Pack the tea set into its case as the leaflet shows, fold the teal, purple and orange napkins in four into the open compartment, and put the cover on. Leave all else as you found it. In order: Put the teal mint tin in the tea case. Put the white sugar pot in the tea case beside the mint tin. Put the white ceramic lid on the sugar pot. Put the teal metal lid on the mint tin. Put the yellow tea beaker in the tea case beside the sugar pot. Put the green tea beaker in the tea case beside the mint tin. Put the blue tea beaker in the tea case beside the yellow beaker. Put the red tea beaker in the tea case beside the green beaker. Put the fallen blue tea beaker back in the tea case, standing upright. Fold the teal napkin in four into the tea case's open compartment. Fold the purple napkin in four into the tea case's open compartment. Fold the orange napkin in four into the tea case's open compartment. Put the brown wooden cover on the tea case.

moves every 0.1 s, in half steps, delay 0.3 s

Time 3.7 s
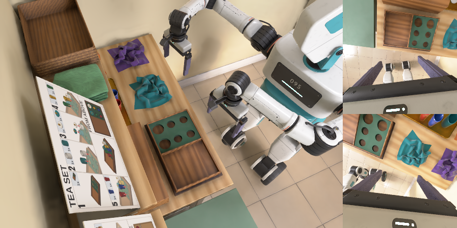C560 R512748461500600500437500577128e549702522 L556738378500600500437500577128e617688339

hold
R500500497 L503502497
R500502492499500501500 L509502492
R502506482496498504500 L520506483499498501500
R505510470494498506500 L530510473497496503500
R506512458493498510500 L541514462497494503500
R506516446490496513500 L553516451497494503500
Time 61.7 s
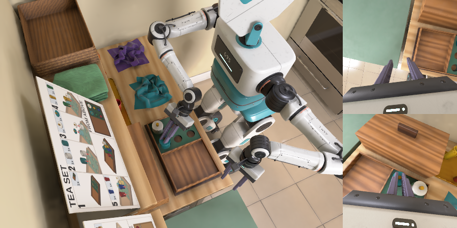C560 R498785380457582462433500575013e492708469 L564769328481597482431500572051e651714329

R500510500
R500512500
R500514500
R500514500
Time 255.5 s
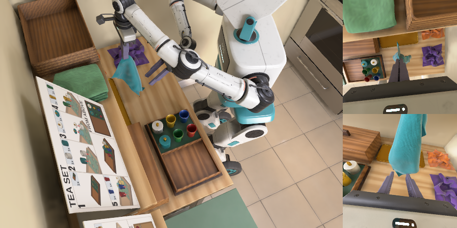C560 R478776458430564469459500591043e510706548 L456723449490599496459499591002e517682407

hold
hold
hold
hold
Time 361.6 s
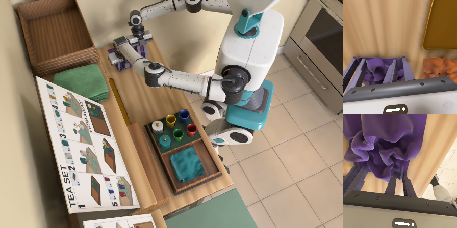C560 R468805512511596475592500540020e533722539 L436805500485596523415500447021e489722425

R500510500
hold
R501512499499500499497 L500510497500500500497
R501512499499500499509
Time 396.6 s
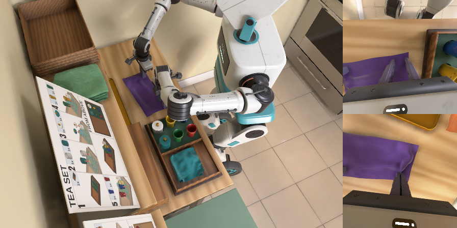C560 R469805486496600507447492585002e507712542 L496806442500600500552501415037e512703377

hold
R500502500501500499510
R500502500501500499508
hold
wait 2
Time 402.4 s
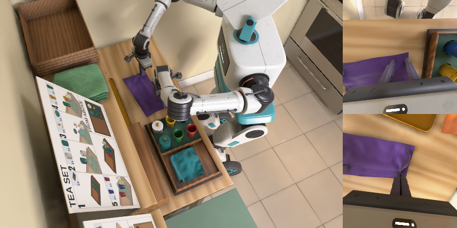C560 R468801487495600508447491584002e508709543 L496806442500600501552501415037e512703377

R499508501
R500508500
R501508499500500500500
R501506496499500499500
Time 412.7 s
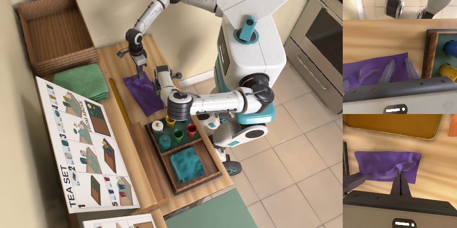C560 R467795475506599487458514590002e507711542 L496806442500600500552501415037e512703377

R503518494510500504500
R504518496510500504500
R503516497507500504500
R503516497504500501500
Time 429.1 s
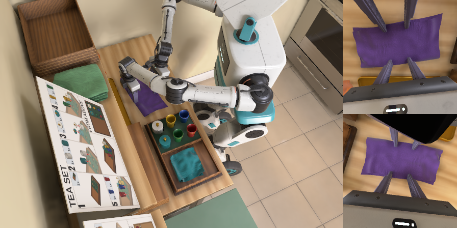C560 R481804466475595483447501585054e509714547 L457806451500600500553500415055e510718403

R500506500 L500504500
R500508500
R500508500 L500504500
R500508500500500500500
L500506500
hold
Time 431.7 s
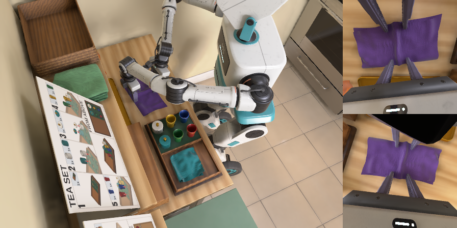C560 R481805466474595483447500585045e509715547 L457806451500600500553500415045e510718403

hold
hold
hold
L500504500
hold
R501506501
L500506500
hold
R500508500 L500504500
hold
hold
L500506500
hold
hold
hold
hold
L500504500
hold
hold
R500506500 L500506500
hold
hold
R500508500 L500504500
hold
hold
L500506500
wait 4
L500504500
hold
R501506501
L500506500
hold
R500508500
L500504500
hold
hold
L500506500
hold
R500506500500500500494 L500506500500500500495
hold
R500508500 L500504500500500500495
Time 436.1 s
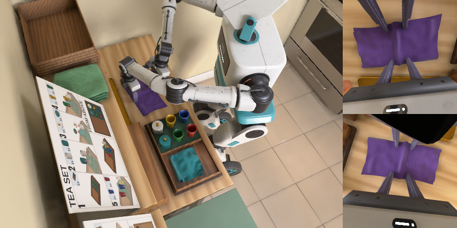C560 R481805466474595483447500585045e509715547 L457806451500600500553500415045e510718403

hold
R501508501
hold
R501506501500500497496 L500506500501500499495
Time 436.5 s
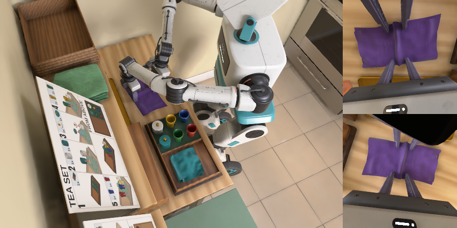C560 R481805466474595483447500585039e509715547 L457806451500600500553500415040e510718403

hold
R500508500 L500506500500500500500
R501508501500500500500
R501508501500500500495 L500504500500500500495
hold
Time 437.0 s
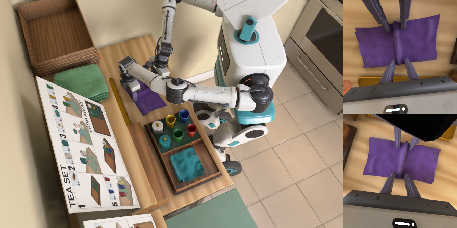C560 R481805466474595483447500585035e509715547 L457806451500600500553500415035e510718403

L499506499
hold
hold
hold
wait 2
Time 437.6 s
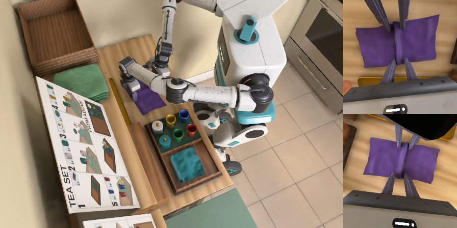C560 R481805466474595483447500585030e509715547 L457806451500600500553500415031e510718403

R501508501500500500491 L500504500500500500492
hold
R501508501500500497500 L499504499500500500492
hold
R500506500
hold
R500506500500500500493 L500504500500500500492
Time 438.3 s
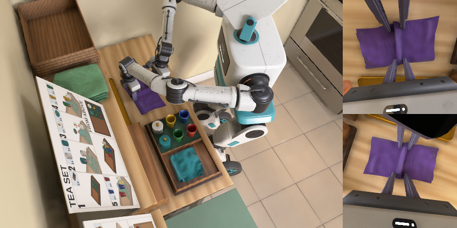C560 R481805466473595483447500585030e510715547 L457806451500600500553500415023e510718403

hold
R501506501
hold
R501506501500500500494 L500504500500500500493
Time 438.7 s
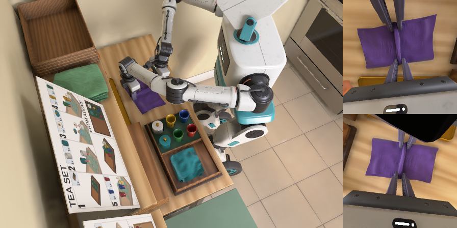C560 R481805466474595483447500585015e509715547 L457806451500600500553500415015e510718403

hold
hold
hold
R501508501500500497494 L499504499500500500495
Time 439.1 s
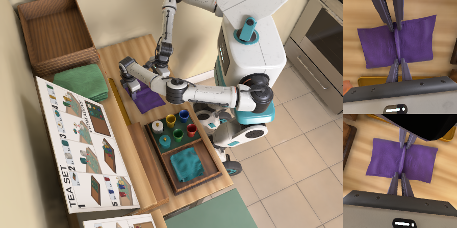C560 R481805466474595483447500585012e510715547 L457806451500600500553500415011e510718403

R501508501501500499494
R501506501501500499495 L497504500500500500495
R501506501500500500495 L499504499500500500495
R500506503500500500495
hold
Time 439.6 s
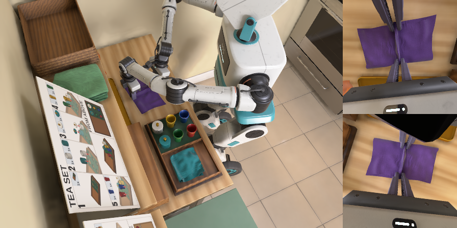C560 R481805466474595483447500585010e510715547 L457806451500600500553500415010e510718403

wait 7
R503502503 L500500500
R503496503 L501494501
R504490504 L501488501
R506482503 L504482501
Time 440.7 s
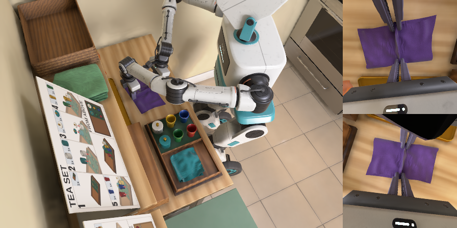C560 R481805466474595483446501584010e510715547 L457806452500600500553500415007e510718403

R506478503 L504478501
R507476504 L504474501
R507474504 L506474503
R507476504 L506476503
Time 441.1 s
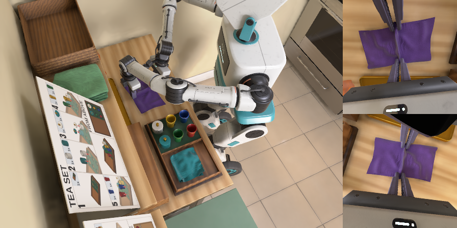C560 R482803467474595483446500584010e510714548 L457803452500600500553500415006e510716402

R506476506 L504476501
R506480503 L506480503
R504484501 L503484503
R503490503 L501488501
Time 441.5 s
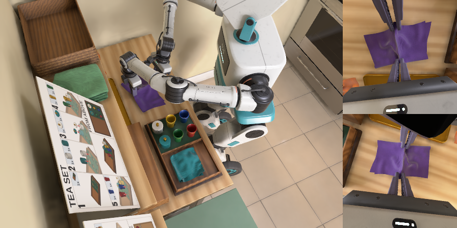C560 R483797467474595483446500584010e511711550 L459798453500600500553500415006e510713401

R501494501
L500498500
hold
R501500501
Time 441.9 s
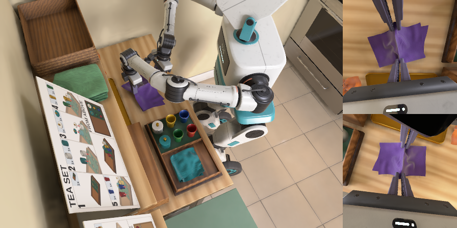C560 R484794468474595483446500584010e512709551 L460794453500600500553500415006e510710400

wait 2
R500502500
R499502499 L499502499
R497504497 L499506499
R496506496 L499508499
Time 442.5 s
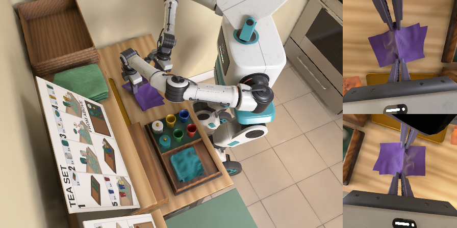C560 R484793468474595483446500584010e512709551 L460794453500600500553500415006e510710400

R493506496 L497508500
R493508496 L496510499
R492508494 L497512497
R490510496 L497512497
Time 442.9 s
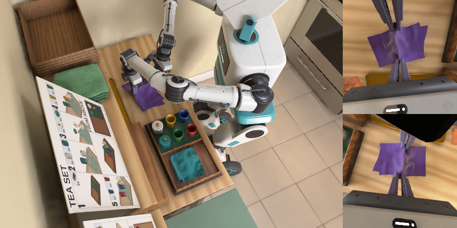C560 R484794468474595483446500584010e511710550 L459795453500600500553500415006e510711400

R493508496 L499510499
R496506496 L497508500
R496504496
L500502500
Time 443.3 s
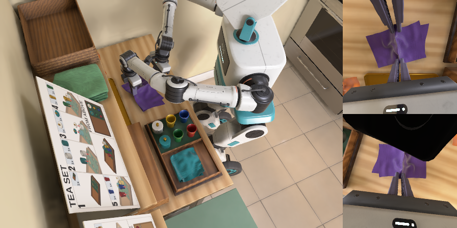C560 R482796467474595483447500585010e511711549 L459797453500600500553500415006e510712401

hold
hold
R499500501500500500540
R499500501500500500540
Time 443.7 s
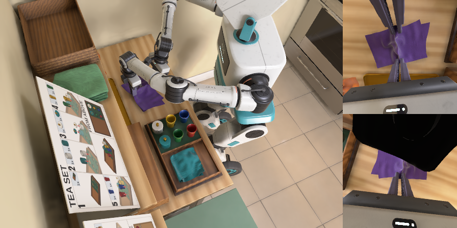C560 R481797466474595483447500584010e510711548 L458798453500600500553500415006e510713401

R500500500500500500540
R500500500500500500540
R500500500500500500530
hold
hold
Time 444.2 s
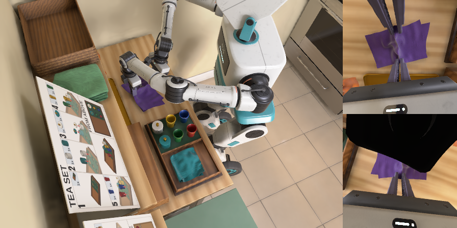C560 R481797466474595483447500584022e510711548 L458798453500600500553500415006e510713401

hold
hold
hold
hold
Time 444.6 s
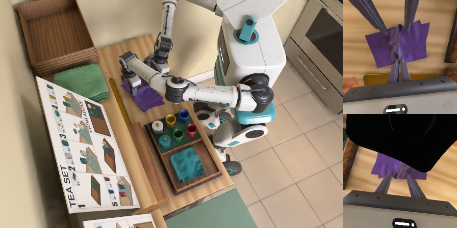C560 R481797466474595483447500585052e510711548 L458798453500600500553500415006e510713401

hold
R500504500500500500503e499496496
R500508500500500500506
R497510500
R499514501
R499518501
R499518501
R500518500
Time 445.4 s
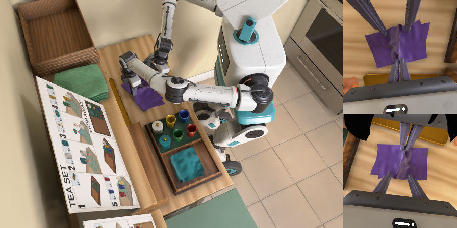C560 R481798466474595483447500585058e510711548 L458798453500600500553500415006e510713401

R500518500
R500514500
R500508500
hold
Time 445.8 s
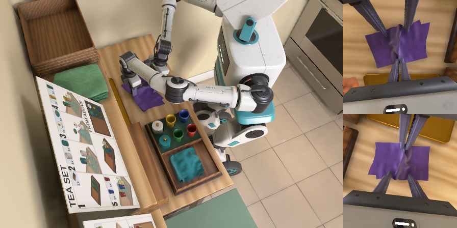C560 R480802466474595483446500584058e510714548 L458798453500600500553500415006e510713401

hold
hold
hold
R500502500
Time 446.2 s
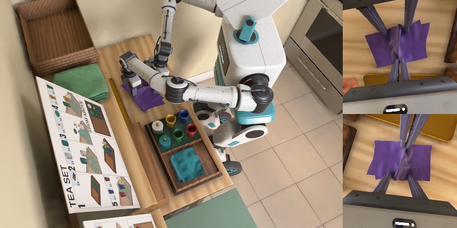C560 R480804466474595483447500584058e510715547 L458798453500600500553500415006e510713401

R500504500
hold
R500502500
R500504500
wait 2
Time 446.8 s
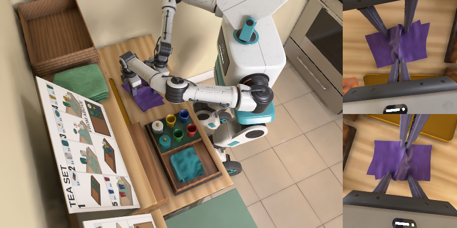C560 R480805466474595483447500585058e510715547 L458798453500600500553500415006e510713401

R500504500500500500492
hold
hold
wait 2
R499506501
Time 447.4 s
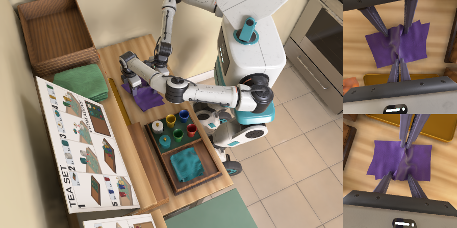C560 R480805466474595483446500584050e510715547 L458798453500600500553500415006e510713401

R499506501500500500493
hold
R501504501
hold
R500506500503502500492
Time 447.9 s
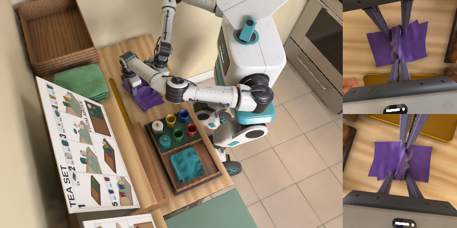C560 R480805466474595483446501584044e510715547 L458798453500600500553500415006e510713401

hold
R500506503500500500500
hold
R501506501500500500493
hold
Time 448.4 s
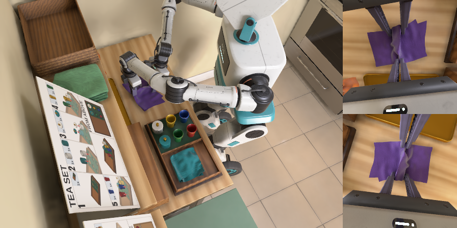C560 R480805466474595484447500585036e509715547 L458798453500600500553500415006e510713401

hold
hold
R499506501501500499492
hold
R500506503
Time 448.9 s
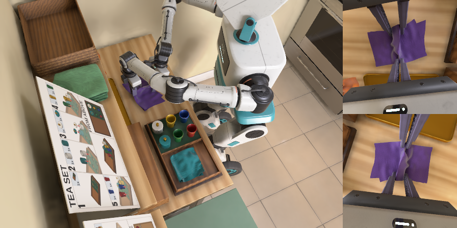C560 R480805466474595483447500585029e510715547 L458798453500600500553500415006e510713401

hold
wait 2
R500506503501500501492
hold
R500506503501500499500
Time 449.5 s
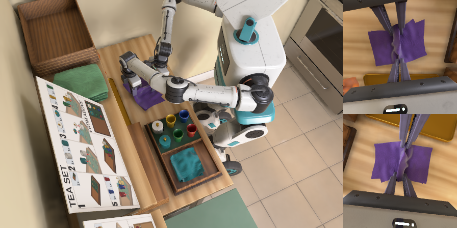C560 R480805466474595483447501585021e510715547 L458798453500600500553500415006e510713401

hold
R500504503
hold
R500504503501500501494
